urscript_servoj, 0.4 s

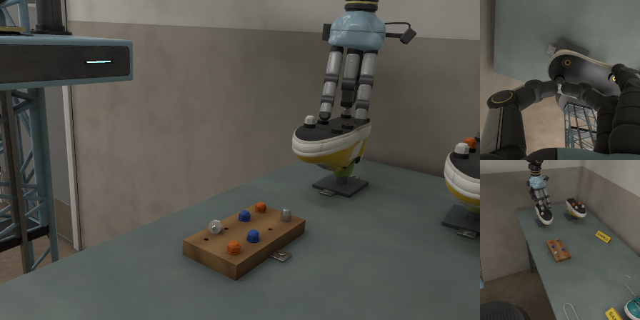R joints -63 38 -30 103 26 45 95, 559 438 961, 0 1 -100, 26 -97 -1, 4, tips 0 -15 158, 30 94 176, 0 12 161, -30 106 171. Torso joints 525. Camera 819 -349 1083, -52 80 -30, 83 55 6
servoj([-1.0998, 0.6692, -0.5152, 1.7957, 0.4553, 0.7928, 1.6637])
rq_move(249)
set_thumb([0.000, -0.015, 0.158])
set_index([0.030, 0.094, 0.176])
set_middle([0.000, 0.012, 0.161])
set_ring([-0.030, 0.106, 0.171])
set_torso([0.525])

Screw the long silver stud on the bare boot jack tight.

servoj([-1.2307, 0.7286, -0.7047, 1.7974, 0.6222, 0.8484, 2.3082])
rq_move(255)
set_thumb([0.000, -0.002, 0.149])
set_middle([0.000, -0.010, 0.146])
set_ring([-0.030, 0.108, 0.171])
